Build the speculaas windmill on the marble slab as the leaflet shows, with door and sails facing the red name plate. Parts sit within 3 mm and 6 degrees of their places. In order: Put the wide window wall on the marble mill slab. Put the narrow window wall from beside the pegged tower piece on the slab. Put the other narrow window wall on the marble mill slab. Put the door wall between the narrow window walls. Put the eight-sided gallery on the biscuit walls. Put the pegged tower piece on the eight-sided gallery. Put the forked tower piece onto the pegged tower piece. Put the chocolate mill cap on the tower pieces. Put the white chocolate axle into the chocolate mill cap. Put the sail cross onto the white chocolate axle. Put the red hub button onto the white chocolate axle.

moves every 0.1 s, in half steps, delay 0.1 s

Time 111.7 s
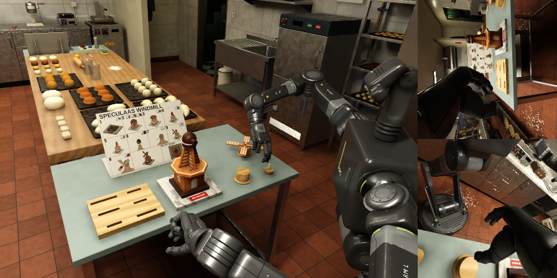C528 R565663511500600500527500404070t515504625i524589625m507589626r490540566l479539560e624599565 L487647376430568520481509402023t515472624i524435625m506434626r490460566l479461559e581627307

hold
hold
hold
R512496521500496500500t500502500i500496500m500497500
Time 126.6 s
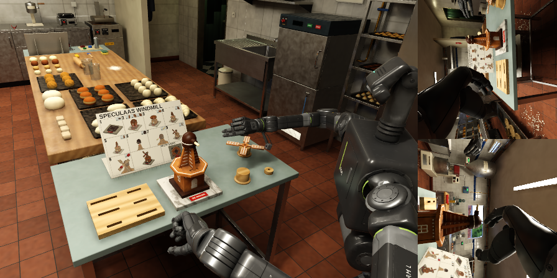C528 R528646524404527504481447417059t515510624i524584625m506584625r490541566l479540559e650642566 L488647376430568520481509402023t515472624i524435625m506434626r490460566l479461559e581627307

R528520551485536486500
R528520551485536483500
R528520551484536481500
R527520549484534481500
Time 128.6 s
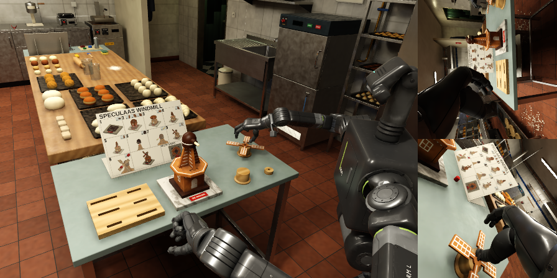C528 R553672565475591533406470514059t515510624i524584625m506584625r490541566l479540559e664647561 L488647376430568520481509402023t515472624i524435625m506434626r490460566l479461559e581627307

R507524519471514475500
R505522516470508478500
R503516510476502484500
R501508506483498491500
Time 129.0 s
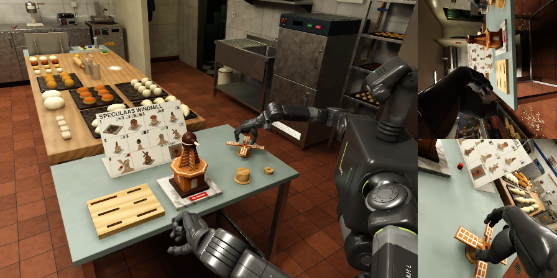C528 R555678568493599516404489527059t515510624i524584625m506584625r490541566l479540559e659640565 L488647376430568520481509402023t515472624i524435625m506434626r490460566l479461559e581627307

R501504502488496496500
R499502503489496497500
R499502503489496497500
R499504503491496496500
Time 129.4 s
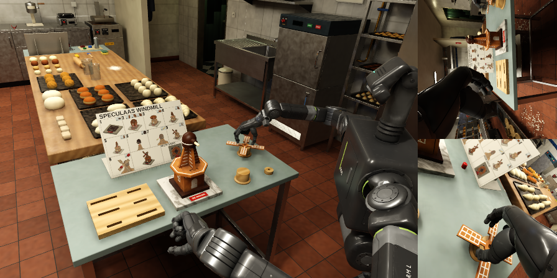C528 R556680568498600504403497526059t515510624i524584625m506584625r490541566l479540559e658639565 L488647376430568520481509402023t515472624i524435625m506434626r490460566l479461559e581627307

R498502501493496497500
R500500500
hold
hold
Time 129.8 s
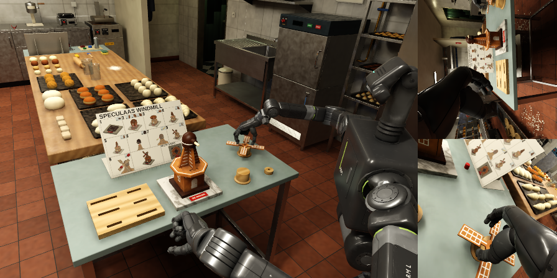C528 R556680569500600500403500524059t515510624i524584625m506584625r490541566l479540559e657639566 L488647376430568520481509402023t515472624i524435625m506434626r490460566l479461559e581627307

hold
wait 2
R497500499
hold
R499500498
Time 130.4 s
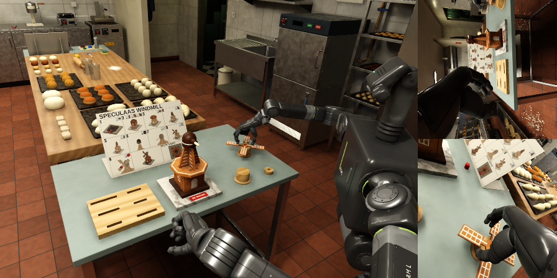C528 R556680568500600501403499524059t515510624i524584625m506584625r490541566l479540559e658639566 L488647376430568520481509402023t515472624i524435625m506434626r490460566l479461559e581627307

hold
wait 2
R498516501499500498500t500505500i500496500m500496500
R496532500t500507500i500495500m500495500
R496544500i500495500m500495500
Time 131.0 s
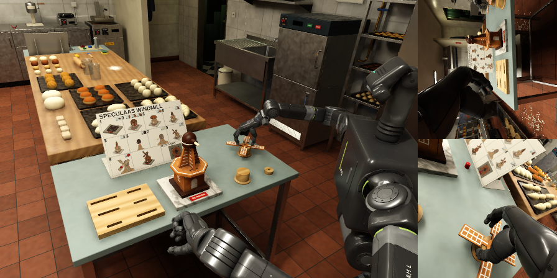C528 R556681568500600500403500524058t515510624i524583625m506583625r490541566l479540559e657640565 L488647376430568520481509402023t515472624i524435625m506434626r490460566l479461559e581627307

R497542502t500505500i500495500m500495500
R500534500t500504500i500495500m500495500
R500524500i500495500m500495500
R500512500500498500500t500503500i500495500m500495500
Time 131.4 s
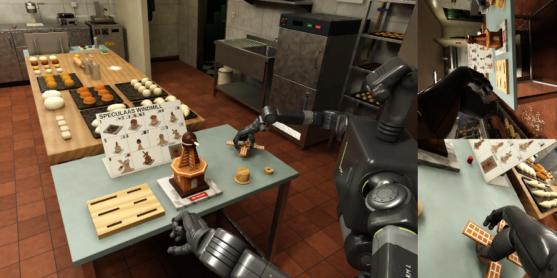C528 R555689569500600500403500524044t515517624i524576625m506576625r490541566l479540559e657644564 L488647376430568520481509402023t515472624i524435625m506434626r490460566l479461559e581627307

R500504500t500503500i500495500m500495500
Rt500503500i500495500m500495500
Rt500504500i500495500m500495500
Rt500504500i500495500m500495500
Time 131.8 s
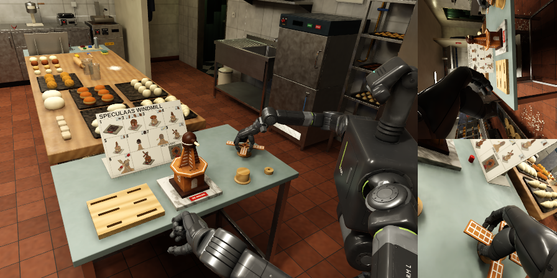C528 R555691568500600500403500523033t515521624i524569625m506569625r490541566l479540559e657645564 L488647376430568520481509402023t515472624i524435625m506434626r490460566l479461559e581627307

Rt500504500i500495500m500495500
Rt501500500i500499500m500499500
Rt501505499i499498499m500498499r500500499l500500499
Rt501510498i499497499m500497498r500500497l500500497
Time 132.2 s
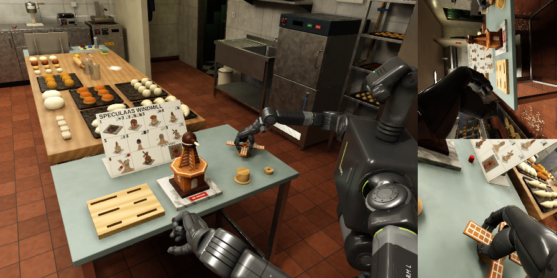C528 R555691568500600500403500523029t515522625i524566626m506567626r490541566l479540559e657645564 L488647376430568520481509402023t515472624i524435625m506434626r490460566l479461559e581627307

Rt501512498i499495499m500495498
Rr500500497
Rt501511498i500493498m500494498r500500497l501500498
Rl501501498
R499486498r500500497l501501498
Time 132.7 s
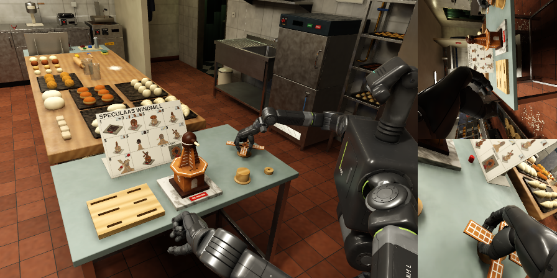C528 R555691568500600500403500523028t515524624i523567626m506567625r490541563l479540557e657645564 L488647376430568520481509402023t515472624i524435625m506434626r490460566l479461559e581627307

R498464497501500502500r500500497l500500498
R490438483508500505500
R478424460515500510500t500512497i499495499r500501497l500500498
R465420435520502514500
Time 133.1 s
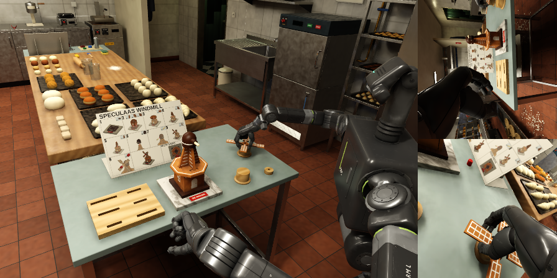C528 R554685567499600501403499523027t515524624i524566625m507566625r490540559l479540554e656642565 L488647376430568520481509402023t515472624i524435625m506434626r490460566l479461559e581627307

R458426418524502516500
R454432408527500518500t501511498r499501499l500501499
R451438403530500519500
R451442399533500520500
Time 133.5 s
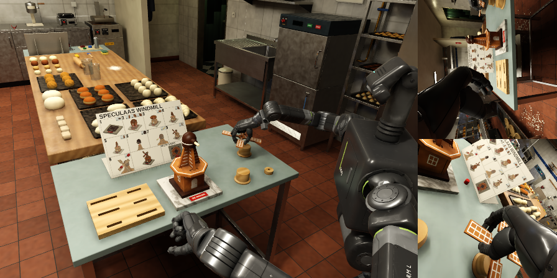C528 R546671554489598517404485523027t515524624i524566625m507567625r490542557l479541552e647647564 L488647376430568520481509402023t515472624i524435625m506434626r490460566l479461559e581627307

R451448399534500522500r500501499l500501499
R453454398535500523500
R454458397535500523500
R454462397535500523500
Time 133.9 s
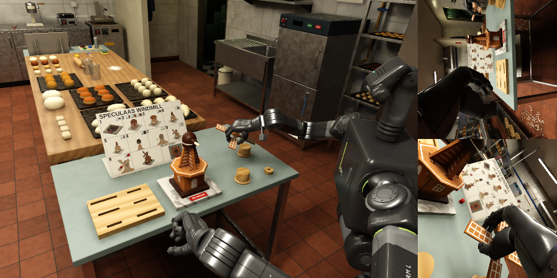C528 R536660535476589538407467517028t515524624i524566625m507567625r490543556l478542551e627658557 L488647376430568520481509402023t515472624i524435625m506434626r490460566l479461559e581627307

R454464397535500523500
R455468399535500523500
R455472399535500523500e409510426
R456476396536502525500e414504423
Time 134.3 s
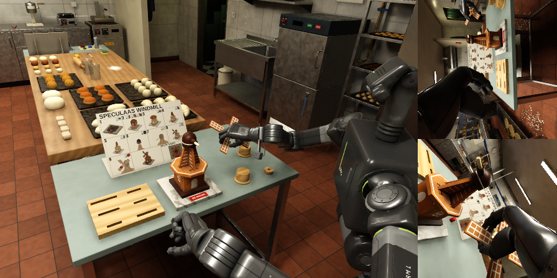C528 R526653515463573558413451508028t515524624i524566625m507566625r490543556l478542551e606665543 L487647375430568520481509402023t515472624i524435625m506434626r490460566l479461559e581627307

R453478395536502525500e421498419
R451480392535500523500e428496415
R449482395532500523500e436492417
R446488395531500521500e440490415
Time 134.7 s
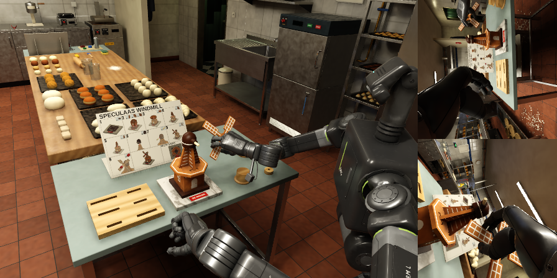C528 R518648497455553572421438497028t515524624i524566625m507566625r490543556l478542551e590665527 L487647375430568520481509402023t515472624i524435625m506434626r490460566l479461559e581627307

R439492399530500519500e445486412
R433500419526498517500e456484424
R426506451521498515500e470484446
R433510486516498511500e482486471
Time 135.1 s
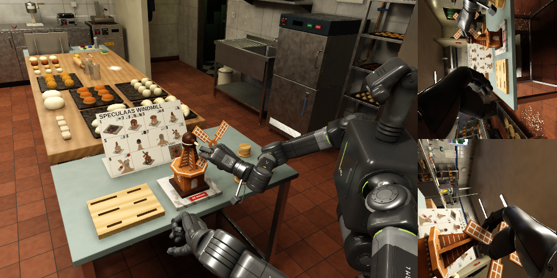C528 R504646475450528582431430481028t515524624i524566625m507566625r490543556l478542551e579662511 L487647375430568520481509402023t515472624i524435625m506434626r490460566l479461559e581627307

R453510514511498507500e492490495
R475506524
R490504518501500502500
R500498507
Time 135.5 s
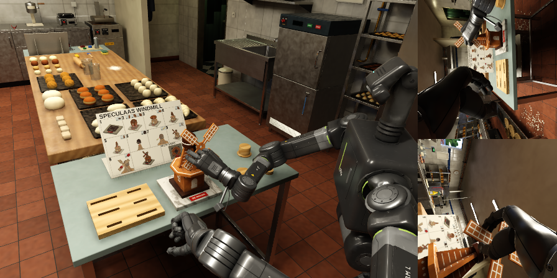C528 R493647475448518584435428475028t515524624i524566625m507566625r490543556l478542551e577660508 L487647376430568520481509402023t515472624i524435625m506434626r490460566l479461559e581627307

R501498502500500500500
hold
R503498505
R503500510500502500500
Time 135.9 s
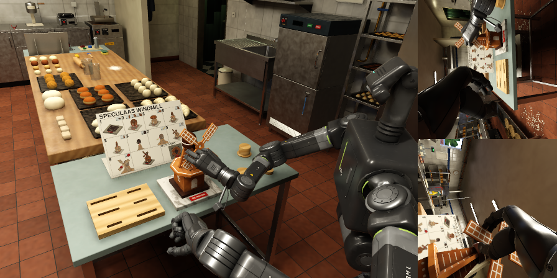C528 R493647475448517584435428475028t515524624i524566625m507566625r490543556l478542551e577660508 L487647375430568520481509402023t515472624i524435625m506434626r490460566l479461559e581627307

R501502513
R498502515503502501500
R496502516
R495500515
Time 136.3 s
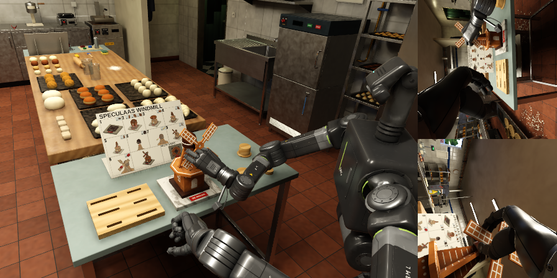C528 R493648477449517584435428475028t515524624i524566625m507566625r490543556l478542551e577660509 L487647375430568520481509402023t515472624i524435625m506434626r490460566l479461559e581627307

R493500516
R493498516
R493500516
R495500515
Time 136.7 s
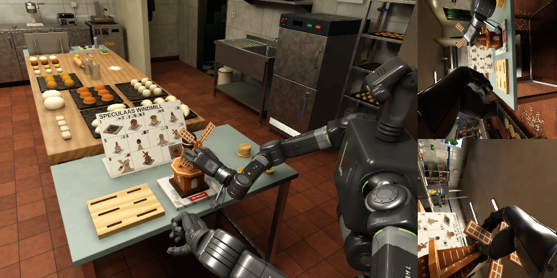C528 R491648480449516584435428475028t515524624i524566625m507566625r490543556l478542551e578660511 L487647375430568520481509402023t515472624i524435625m506434626r490460566l479461559e581627307

R495500515
R497498514
R497498511
R498498508
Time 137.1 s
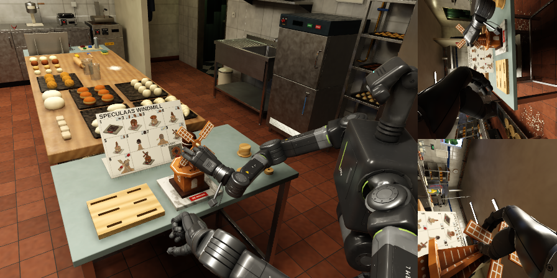C528 R489649483449516584435428475028t515524624i524566625m507566625r490543556l478542551e578660512 L487647375430568520481509402023t515472624i524435625m506434626r490460566l479461559e581627307

R498498508
hold
R502498503
hold
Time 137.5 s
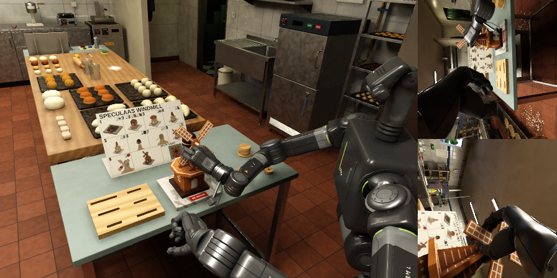C528 R489649484449516584435428475028t515524624i524566625m507566625r490543556l478542551e578660513 L487647375430568520481509402023t515472624i524435625m506434626r490460566l479461559e581627307

hold
Rt501512498
hold
R504496502
R507496503
hold
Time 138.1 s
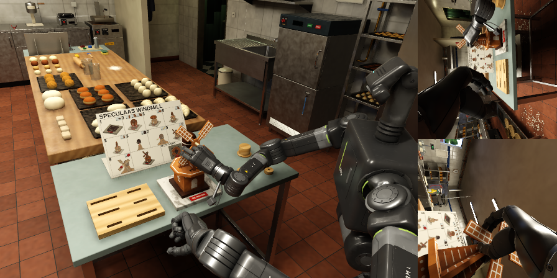C528 R489649484449516584435428475027t516524625i524566625m507566625r490543556l478542551e578660513 L487647375430568520481509402023t515472624i524435625m506434626r490460566l479461559e581627307

R504498502
hold
hold
hold
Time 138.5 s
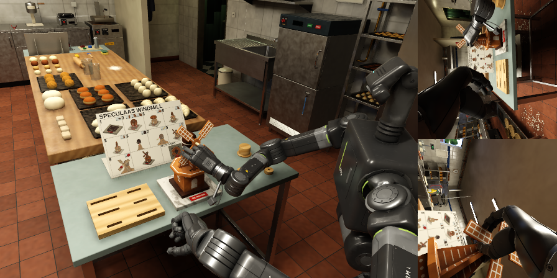C528 R489649484449516584435428475027t516524625i524566625m507566625r490543556l478542551e578660513 L487647375430568520481509402023t515472624i524435625m506434626r490460566l479461559e581627307

Rm499495499
R504498502501500497500t500506499i500497500m500498500
R504500502502500496500t500499500i500501500m501500500
Rm500501500
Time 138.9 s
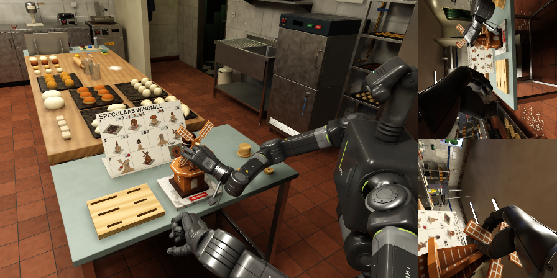C528 R489649484449517584435429474028t516524625i524567626m506567626r490543556l478542551e578660513 L487647375430568520481509402023t515472624i524435625m506434626r490460566l479461559e581627307

Rt500498500i500502500m500502500
Rt500498500i500502500m500502500
Rt500497500i500503500m500503500
Rt500495500i500507500m500507500r500498503l500500502
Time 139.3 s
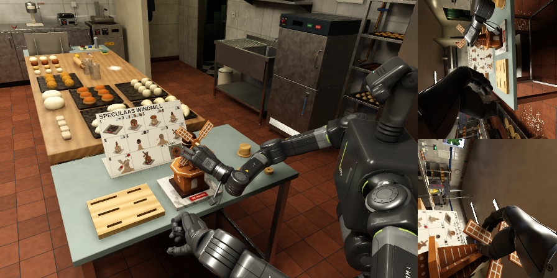C528 R489649484449516585434430474032t516521625i524569626m507569626r490543556l478542551e578660513 L487647375430568520481509402023t515472624i524435625m506434626r490460566l479461559e581627307

Rt500497500r500498506l501498505
Rt500501500i500502500m500502500r500499505l501497505
R504496500t500497500i499505500m500505500r500500503l501498505
R507496496r500500502l500500503
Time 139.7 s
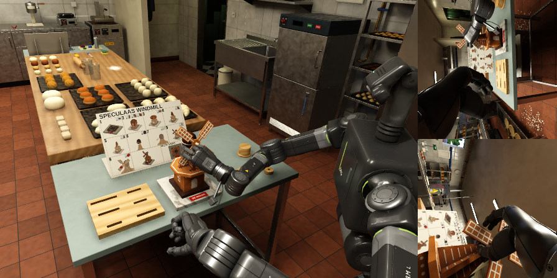C528 R489649484449516585434430474042t516518625i524575626m507575626r490541561l479540555e578660513 L487647375430568520481509402023t515472624i524435625m506434626r490460566l479461559e581627307

R515492482498500501500t499496500r500500502l500500503
R526488466498500504500r500500502
R543484455r500500502e494504478
R561484458r500500502e498506489
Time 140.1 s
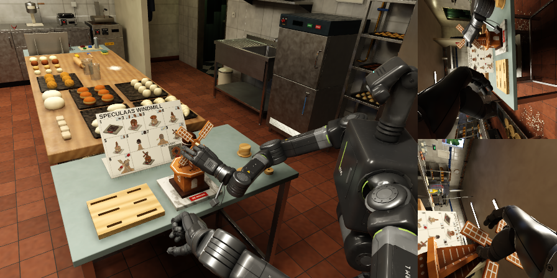C528 R491648481449516584435429474049t515515625i523579626m507579626r490541563l478539559e578660511 L487647376430568520481509402023t515472624i524435625m506434626r490460566l479461559e581627307

R587484485502500499500e512510516
R604486517504500495500r500500502e529518541
R604488552506502494500r500499501e554538559
R595492576508502493500e574550565
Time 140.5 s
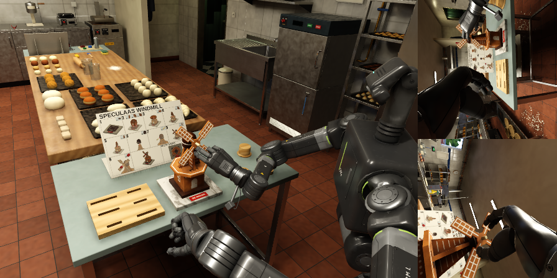C528 R506645476448516584434430473049t515515625i523579626m507579626r490541565l479539559e580662514 L487647375430568520481509402023t515472624i524435625m506434626r490460566l479461559e581627307

R576498595509502492500e579534581
R558502605510500489500e577504596
R533510613509494480500e575476609
R511516619506490471500e576458611
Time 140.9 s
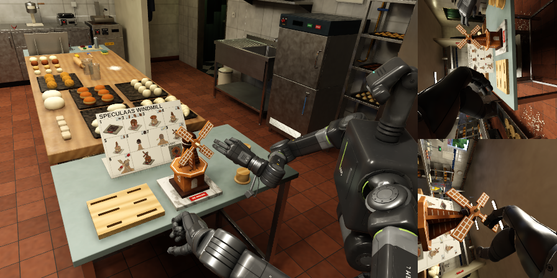C528 R522645493449514585430435469049t515515625i523579626m507579626r490540566l479539559e595668530 L488647376430568520481509402023t515472624i524435625m506434626r490460566l479461559e581627307

R485522619502488464500e571444602
R467524611499486463500e560436585
R449528598496484463500
R437532589493484462500
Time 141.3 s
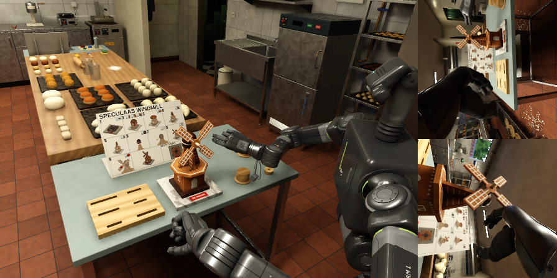C528 R520649515447524581421452462049t515515625i523579626m507579626r490540566l479539559e609658550 L488647376430568520481509402023t515472624i524435625m506434626r490460566l479461559e581627307

R429534580491484461500
R424536571489482462500
R417538564487480463500
R413540557486480464500
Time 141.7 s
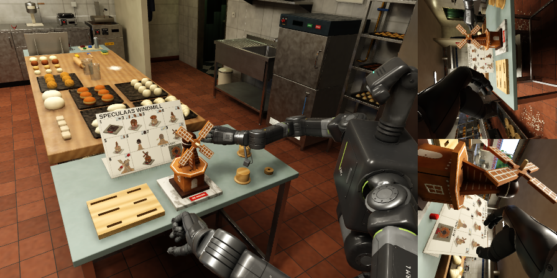C528 R507657531447541574415472455049t515515625i523579626m507579626r490540566l479539559e613648557 L487647375430568520481509402023t515472624i524435625m506434626r490460566l479461559e581627307

R409546550484480465500e454458493
R407552544485480467500
R405560536486478469500
R409566527487478471500
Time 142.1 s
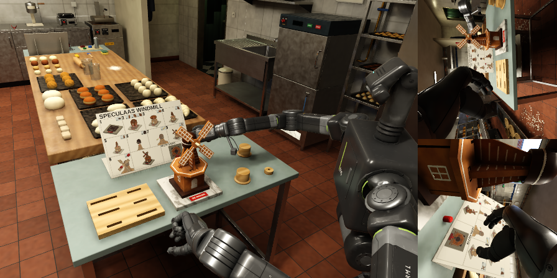C528 R490667541450560562417487446049t515515625i523579626m507579626r490540566l479539559e605641556 L487647376430568520481509402023t515472624i524435625m506434626r490460566l479461559e581627307

R420576515488480472500
R439578504491484477500
R464572494494488483500
R483554491498492489500
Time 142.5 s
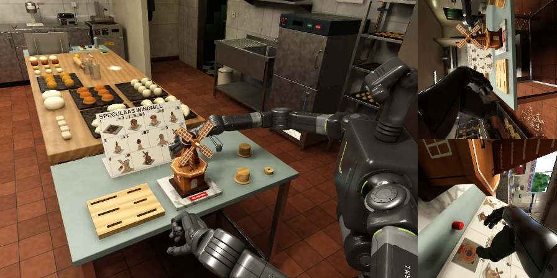C528 R475679544455573552422496438049t515515625i523579626m507579626r490540566l479539559e590637546 L487647376430568520481509402023t515472624i524435625m506434626r490460566l479461559e581627307

R499532494499494494500
hold
hold
hold
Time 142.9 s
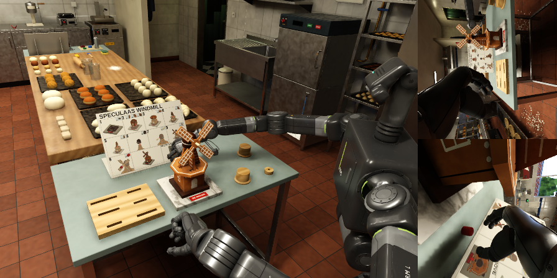C528 R472689543458577548425500434049t515515625i523579626m507579626r490540566l479539559e586639542 L487647375430568520481509402023t515472624i524435625m506434626r490460566l479461559e581627307

R500502500t500501500i500499500m499498500
R499516498t500505500i500495500m499494500
R499532498503502501500
R498542497t500505500i500494500m500494500
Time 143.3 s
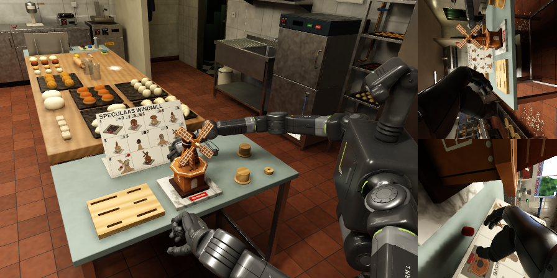C528 R471690543458577548425500434047t515516625i523578626m506577626r490540566l479539559e585639541 L487647375430568520481509402023t515472624i524435625m506434626r490460566l479461559e581627307

R498542497t500505500i500494500m500494500
R499534498t500505500i500494500m500494500
R502524499t500505500i500494500m500494500
R503512501t500505500i500494500m500494500
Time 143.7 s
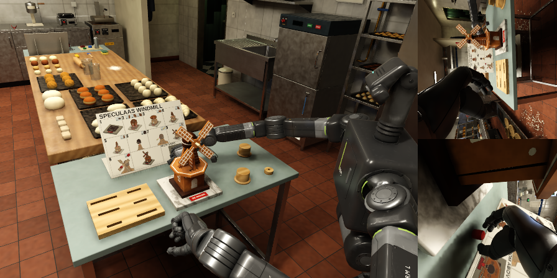C528 R471698542458576549424501435033t515522625i523570626m506569626r490540566l479539559e584643537 L487647375430568520481509402023t515472624i524435625m506434626r490460566l479461559e581627307

R503502501t500506500i500494500m500494500
Rt500506500i500494500m500494500
Rt500506499i500494499m500494499
Rt500501499i500498499m500494499
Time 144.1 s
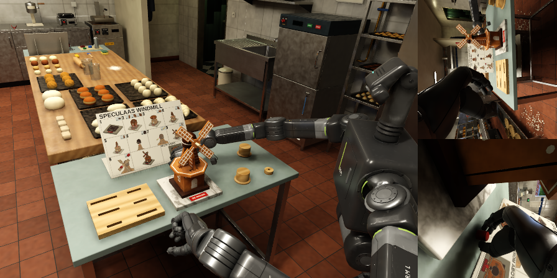C528 R471700542458576549424500435021t515527625i523564626m506563626r490540566l479539559e584644537 L487647375430568520481509402023t515472624i524435625m506434626r490460566l479461559e581627307

Rm500497499
Rt501507498i500497499
Rt501513497i500495499m500498498r500500498l500500498
Rt501512498r500500497l501500497
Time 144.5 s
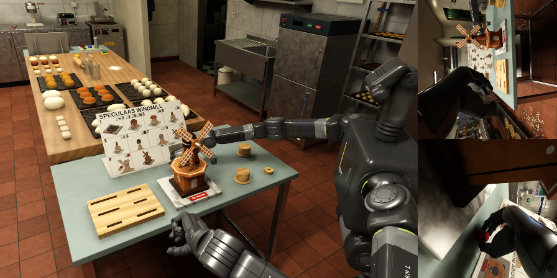C528 R471700542458576549424501435018t515527624i524562625m506559625r490540566l479539559e584644537 L487647375430568520481509402023t515472624i524435625m506434626r490460566l479461559e581627307

Rt501510498m500497498
Ri499494498r500500497l501501498
Rm500496499r500500497l500500498
Rl500500498
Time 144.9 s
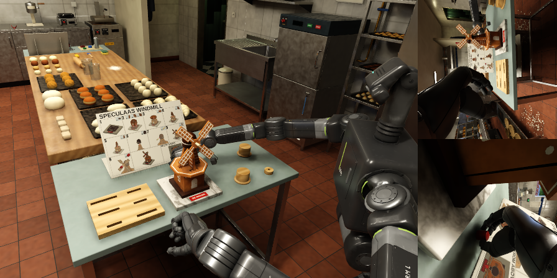C528 R471700542458576549424501435016t514530624i524562626m506560625r490540563l479539556e584644537 L487647375430568520481509402023t515472624i524435625m506434626r490460566l479461559e581627307

R503486505501500502500r500500497l500500498
R502462515502500503500
R511434526508502509500t502509498r500501497l500501498
R528414535512504516500
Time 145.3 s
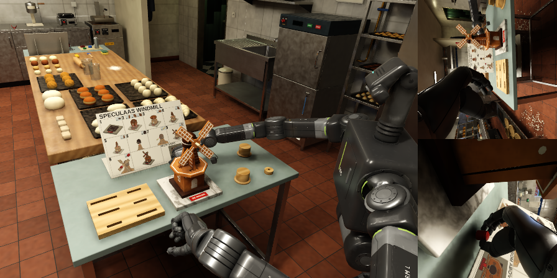C528 R471699542458576549424500434015t514530624i524561625m506559625r490540560l479540554e584643538 L487647375430568520481509402023t515472624i524435625m506434626r490460566l479461559e581627307

R551408530514504524500
R569406517513504529500m500496498r500501499l500501499
R581414495515506533500t502511497m500495498l500501499
R585418479515508537500t502512497i498493498
